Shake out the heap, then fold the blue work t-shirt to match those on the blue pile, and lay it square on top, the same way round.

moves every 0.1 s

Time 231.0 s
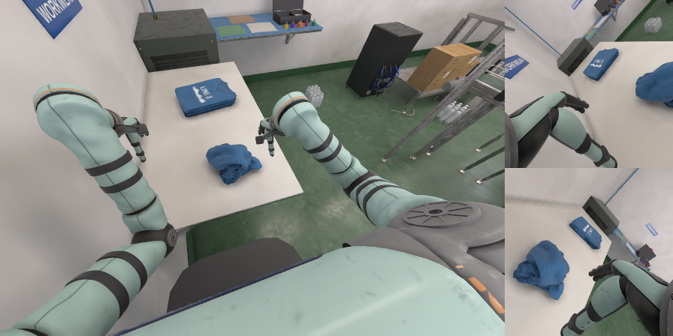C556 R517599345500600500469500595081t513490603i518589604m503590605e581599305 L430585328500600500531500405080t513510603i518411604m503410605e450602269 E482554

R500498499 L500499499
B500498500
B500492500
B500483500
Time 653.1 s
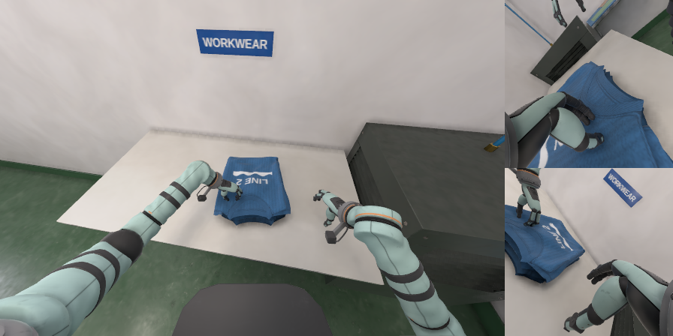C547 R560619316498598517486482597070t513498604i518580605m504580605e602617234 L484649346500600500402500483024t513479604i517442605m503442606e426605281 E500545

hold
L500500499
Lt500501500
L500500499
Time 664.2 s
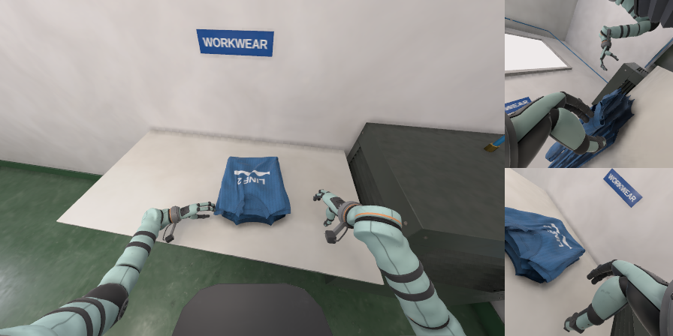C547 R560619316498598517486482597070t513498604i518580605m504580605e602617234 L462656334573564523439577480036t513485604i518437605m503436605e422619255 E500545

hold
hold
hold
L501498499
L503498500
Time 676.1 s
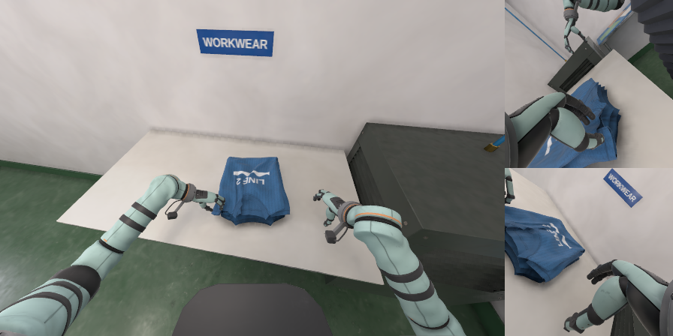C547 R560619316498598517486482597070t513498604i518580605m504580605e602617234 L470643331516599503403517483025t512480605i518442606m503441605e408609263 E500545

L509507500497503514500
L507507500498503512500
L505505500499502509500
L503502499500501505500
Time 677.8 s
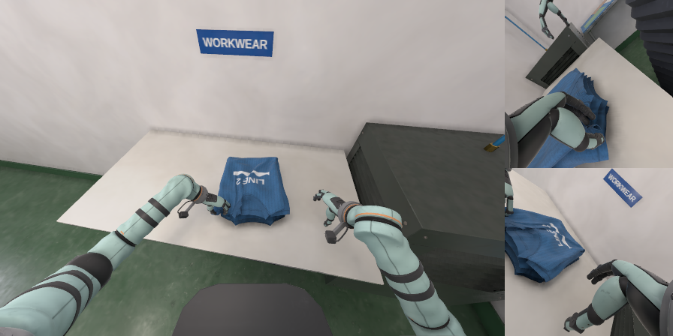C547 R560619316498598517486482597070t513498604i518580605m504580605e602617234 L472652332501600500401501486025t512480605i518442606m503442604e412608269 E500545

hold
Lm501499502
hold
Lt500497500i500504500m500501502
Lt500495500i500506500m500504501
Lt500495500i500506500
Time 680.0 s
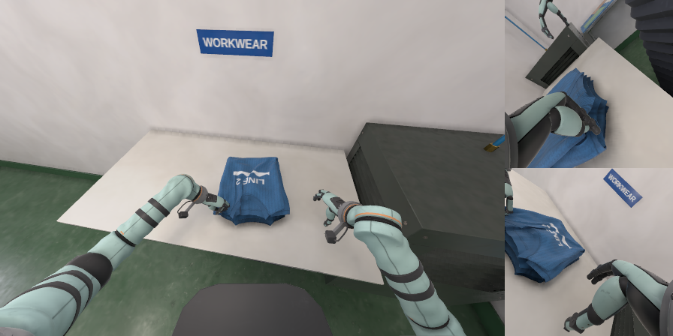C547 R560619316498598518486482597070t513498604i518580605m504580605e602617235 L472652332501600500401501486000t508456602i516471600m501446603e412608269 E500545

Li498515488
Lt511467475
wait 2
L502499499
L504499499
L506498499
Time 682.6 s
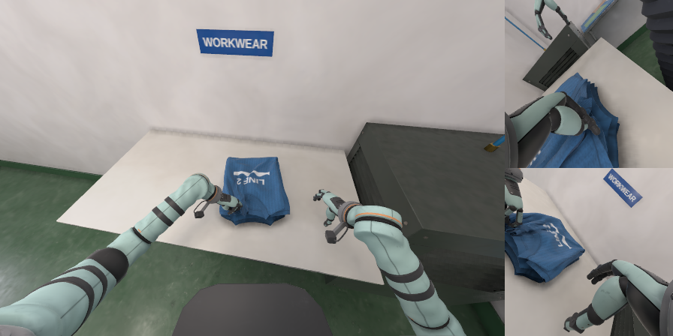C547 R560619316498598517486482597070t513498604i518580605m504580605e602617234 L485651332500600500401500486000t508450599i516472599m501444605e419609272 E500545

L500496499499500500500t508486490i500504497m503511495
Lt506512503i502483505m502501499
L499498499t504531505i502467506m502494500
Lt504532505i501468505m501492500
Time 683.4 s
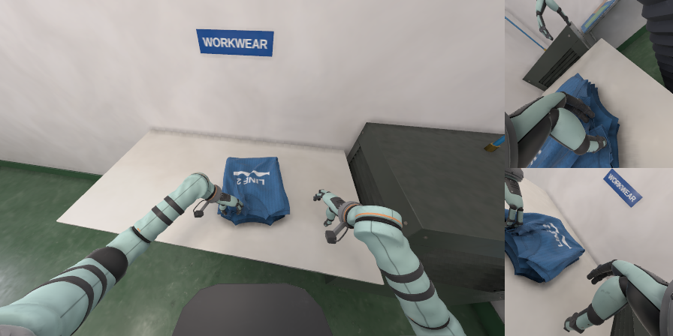C547 R560619316498598517486482597070t513498604i518580605m504580605e602617234 L484651331500600499401500486036t513485604i518437606m503437605e419609272 E500545

hold
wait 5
L500493499
L500487499
L500482498501500499500
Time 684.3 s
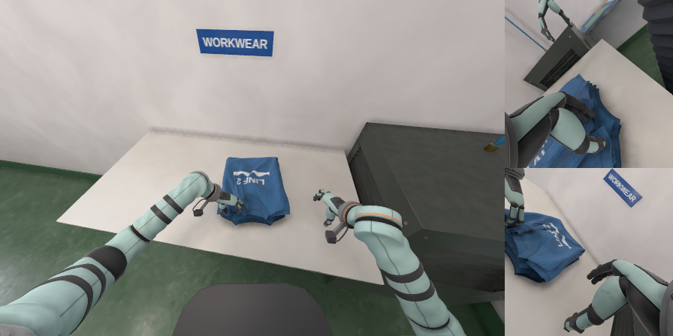C547 R560619316498598517486482597070t513498604i518580605m504580605e602617234 L484648331500600499401500486036t513485604i518437606m503437605e418608273 E500545

L499478498
L495477498
L491478498e491493502
L487478497e489493501
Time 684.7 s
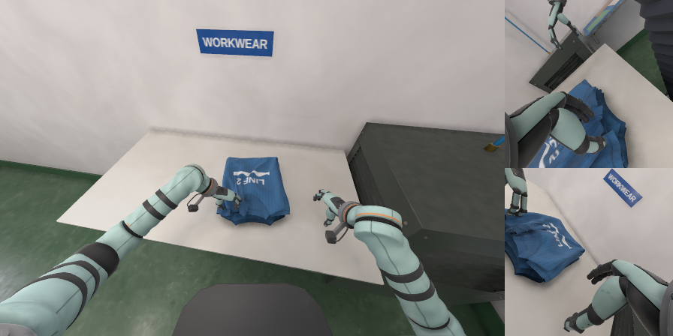C547 R560619316498598517486482597070t513498604i518580605m504580605e602617234 L483640331500600500401500486036t513485604i518437606m503437605e414605274 E500545

L485479496
L486484496
L489489497
L494494498
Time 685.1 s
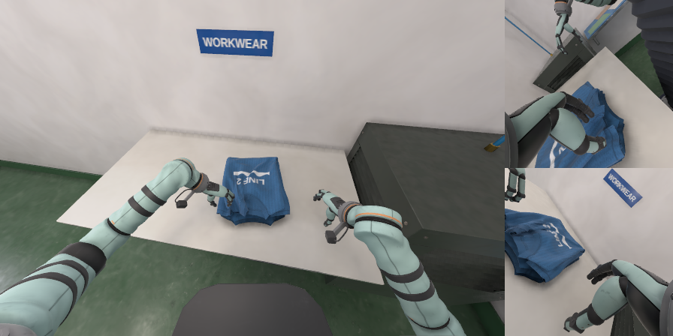C547 R560619316498598517486482597070t513498604i518580605m504580605e602617234 L477632330501600500401501486036t513485604i518437606m503437605e409602273 E500545

hold
hold
R499499503500497500500t500503500i500497500m500498500 Lt500501500i500499500m500499500
R498499507499493499500t500509500i500492500m500492500
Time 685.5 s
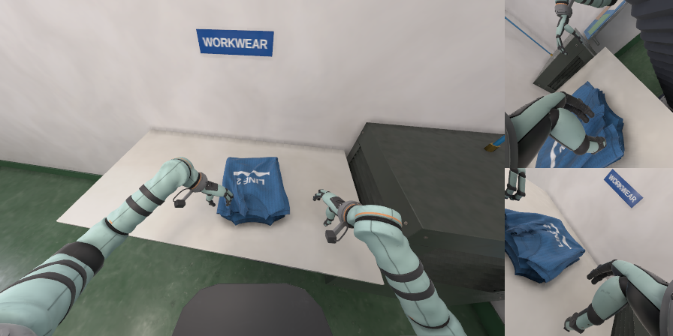C547 R560619317497598517484482597069t513498604i518580605m504580605e603617235 L476632330501600500401501486036t513486604i518437606m503436605e408602274 E500545

R496499510499488499500t500512500i500488500m500488500
R495499513499485499500t500512500i500488500m500488500 L500499500
R495500514498485499500t500505500i500497500m500499500 L500499501
R494501514498484499500t501519498i500488499m500494499
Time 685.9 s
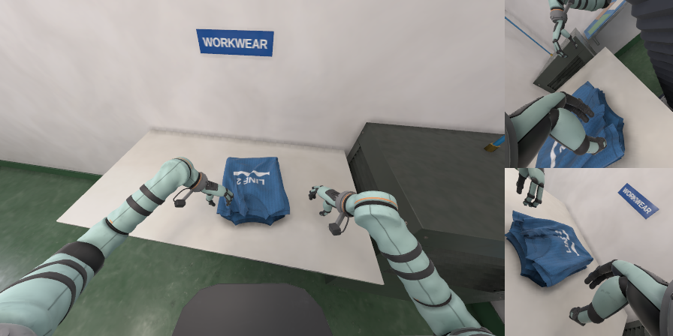C547 R558619322496599515467485593045t513510605i518567605m504568606e608612243 L476632330501600500401501486037t513486604i518436606m503436605e408602274 E500545

R494501513499484498500t500502500i500497500m500496500 L500499500
R493501513499484498500t500509499i500492499m500494499 L501500501
R492502512498484499500t499495500i500503500m500499500 L501500502
R492503511498485499500 L501500502
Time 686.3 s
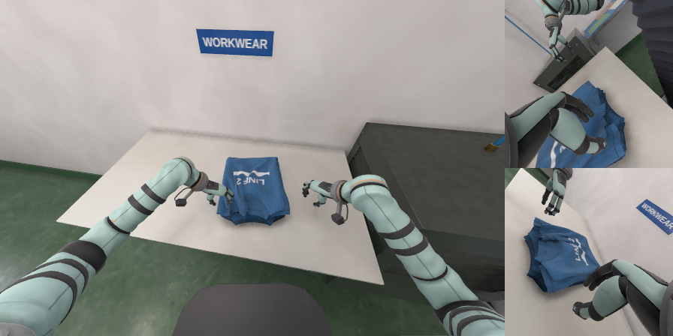C547 R555621329496599510442489581031t513519604i518561605m504564605e611608252 L477632331501600500401501486038t513486604i518436606m503436605e409602274 E500545

R492504511499485499500 L501500502
R491504511499484499500 L501501502
R490504509499484499500e495496519 L501501503500500501500
R491505509499484498500e493497518 L501501503
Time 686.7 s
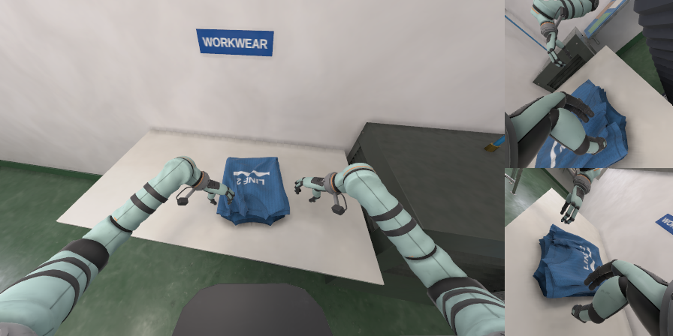C547 R551623333496600508426492567038t512514604i518564605m504564605e610605260 L477633332500600500401500486038t513486604i518436606m503436605e410602275 E500545

R490506508498484498500 L501501503
R490506508498485498500 L501501504
R489507507499485499500 L501501504
R489507506499484499500 L501502504
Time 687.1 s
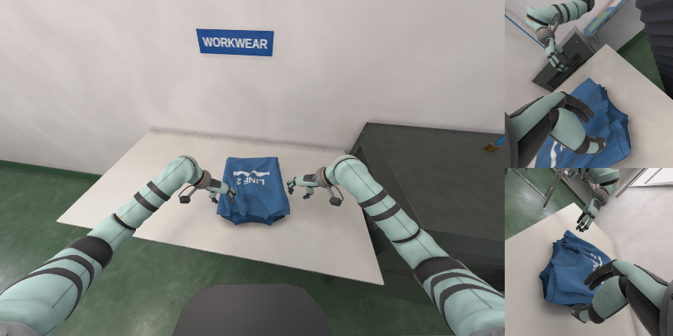C547 R546627337497600504410496544038t512514604i518564605m504564605e607603268 L478634334500600500401500486038t513486604i518436606m503436605e412602276 E500545

R489507506499484498500 L502502504
R489508505498485498500 L502502504
R489509504498485498500 L502503505
R488511504499486499500 L502504506
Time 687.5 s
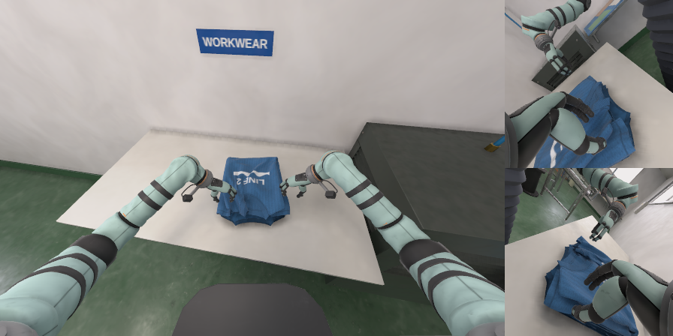C547 R542631340499600501403499524038t512514604i518564605m504564605e602601276 L478636336500600500401500486038t513486604i518436606m503436605e414602278 E500545

R487516504500492499500 L502508508
R487521503 L503512509
R489520501500500500500 L503512508
R492516500e487509498 L502509506
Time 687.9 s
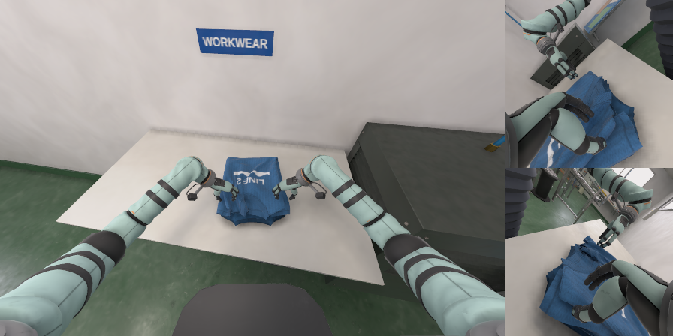C547 R536640341500600499401500514038t512514604i518564605m504564605e595603278 L480641341500600499401500486038t513486604i518436606m503436605e418603279 E500545

R496508500 L501504502
hold
L500499499
hold
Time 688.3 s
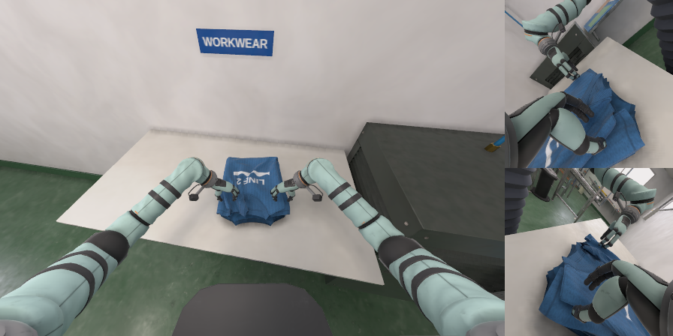C547 R535643342500600500401500514038t512514604i518564605m504564605e593605278 L480643342500600500401500486038t513486604i518436606m503436605e419603280 E500545

hold
hold
hold
R500499500
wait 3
R500501498 L500500499
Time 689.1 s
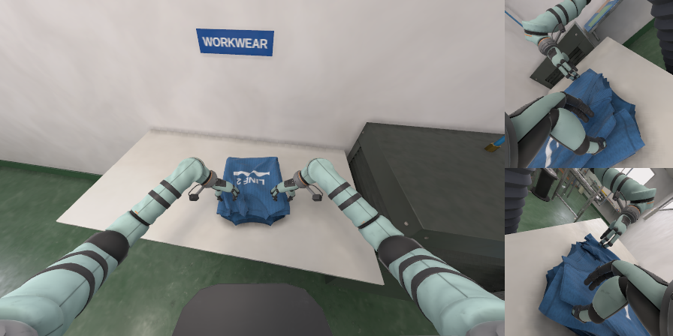C547 R535643342500600500401500514038t512514604i518564605m504564605e593605278 L480643342500600500401500486038t513486604i518436606m503436605e419603279 E500545

R500503498 L500503499
R499506498 L500506498
R499508498 L501508498
R499508498 L501509498
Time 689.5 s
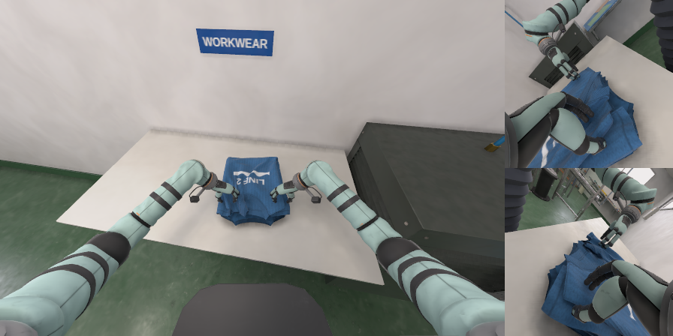C547 R535646342500600500401500514038t512514604i518564605m504564605e592606277 L480645341500600500401500486038t513486604i518436606m503436605e419604279 E500545

R499508498501500500500 L501509498
R499506498 L501506499
R499504498 L500504499501500500500
hold
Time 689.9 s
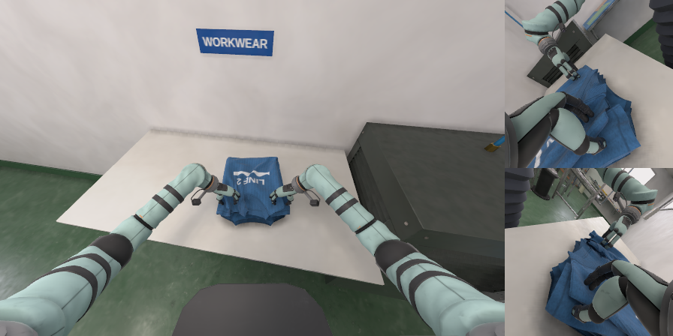C547 R534649341500600500401500514038t512514604i518564605m504564605e591607276 L481650341500600500401500486038t513486604i518436606m503436605e420605278 E500545

hold
R500499499
hold
Rt500503500i500498500m500498500 Lt500497500i500504500m500503500
Rt500505500i500496500m500495500 Lt500495500i500506500m500505500
Ri500496500 Lt500495500i500506500m500505500
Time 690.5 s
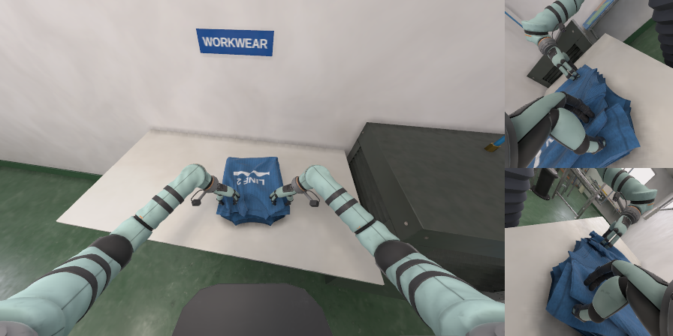C547 R534650341500600500401500514034t512516604i518563605m504562605e591607276 L480650341500600500401500486033t513484604i518439606m503438605e420605278 E500545

Rt500504500i500496500m500495500 Lt500496500i500507500m500505500
Rt500503500i500496500m500495500 Lt500496500i500507500m500505500
Rt500503500i500496500m500495500 Lt500496500i500507499m500505500
Rt500503500i500496500m500495500 Lt500496500i500507499m500505500
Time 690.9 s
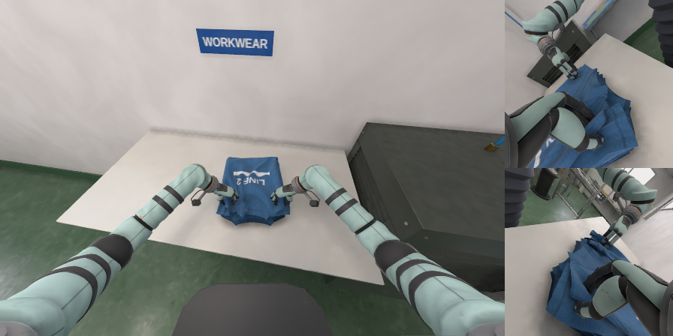C547 R534650341500600500401500514024t512520604i518558605m504557605e591607276 L480650341500600500401500486021t513480604i518447606m503444605e421605278 E500545

Rt500503500i500496500m500495500 Lt500496500i500506500m500505500
Rt500503500i500496500m500495500 Lt500495500m500506500
Rt500504500i500496500m500495500 Lt500495500i499505500m500506500
Ri500496500m500495500 Lt500495500i499507500m500506500
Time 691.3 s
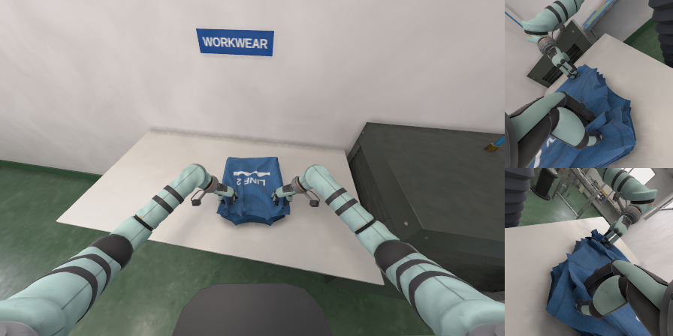C547 R534650341500600500401500514016t513524604i518553605m504552606e591607276 L480650341500600500401500486011t513475605i518453606m503450606e421605278 E500545

Rt500504500i500496500m500494499 Lt500494500i500507499m500506499
Rt500504500i500495500m500494499 Lt500494499i500507498m500507499
Rt500504500i500495500m500494500 Lt500493499i500506498m500506499
Rt500504500i500495500m500495500 Lt500497499m500506499
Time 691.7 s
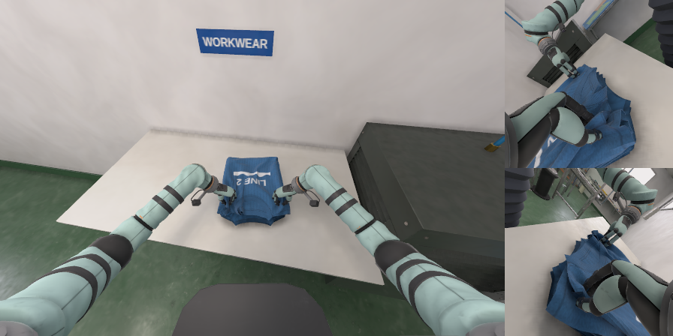C547 R534650341500600500401500514008t512527604i518548605m504547606e591607276 L480650341500600500401500486005t512474605i518457606m503455606e421605278 E500545

Rt500505500i500494500m500494500 Li500501500m500507499
Rt500506500i500494500m500493499 Lt502480493i498510495m501507496
Rt501507500i500493499m500492499 Lt504464483i497521489m501511493
Rt501505499i500496499m500496498 Lt507455472i497528482m502515490
